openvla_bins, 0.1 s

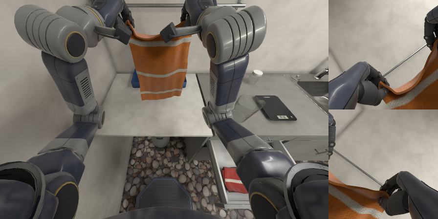R 70 -272 361, -10 -21 97, -8 -97 -21, 0, tips 15 44 122, 23 57 126, 4 56 124, -13 52 121, -27 54 109. L -115 -272 362, 18 -19 96, -16 96 22, 0, tips 15 -44 123, 22 -55 126, 3 -51 125, -12 -47 122, -27 -49 109. Base. Head 0 52. Camera 883, 0 -61 -79

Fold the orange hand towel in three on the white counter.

128 128 128 128 128 128 0 128 128 128 128 128 128 128 128 128 128 128 128 128 128 128 128 128 128 128 128 128 0 128 128 128 128 128 128 128 128 128 128 128 128 128 128 128 128 128 128 128 128
